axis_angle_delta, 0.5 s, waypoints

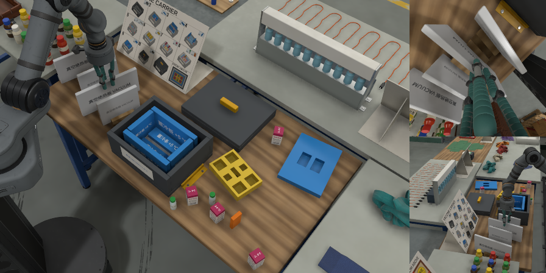R 413 364 130, 0 0 -100, 26 -97 0, 25. Base. Camera 376 -831 1345, 21 55 -81, 94 -33 2

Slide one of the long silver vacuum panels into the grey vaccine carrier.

position: 1.3 -1.6 12.2; rotation: 0.25 -0.27 -0.93 0.3; gripper: 1.9
base: 0.0 0.0 0.0
